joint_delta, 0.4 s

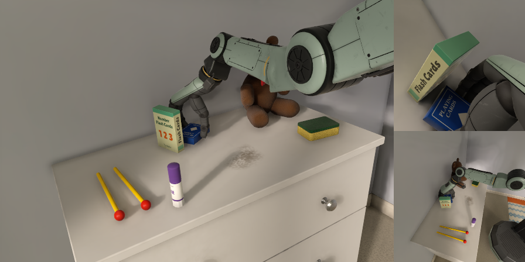R joints 51 55 35 27 -63 -48, 647 -547 28, 0 0 -100, 98 -18 0, 61, tips 20 12 149, 27 93 150, 5 92 150, -16 91 146. Torso joints 585. Camera 346 253 431, 30 -85 -43, -95 -29 -9

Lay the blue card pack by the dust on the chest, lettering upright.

R500496554490455525485t500514499i500493499m500496499r500497500
